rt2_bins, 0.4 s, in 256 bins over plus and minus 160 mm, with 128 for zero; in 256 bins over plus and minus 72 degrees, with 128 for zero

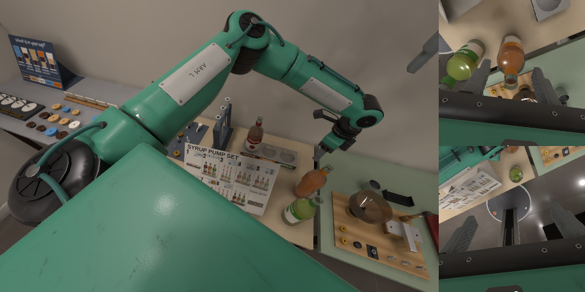R 485 -128 710, 0 0 -100, 0 -100 0, 110. L 605 -92 328, 0 0 -100, 95 -33 0, 62. Base. Head 35 54. Camera 116 40 831, 47 34 -81, 57 -82 0

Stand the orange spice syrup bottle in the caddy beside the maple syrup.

0 128 128 128 128 128 128 0 119 89 127 128 128 121 111 128 128 128 128 128
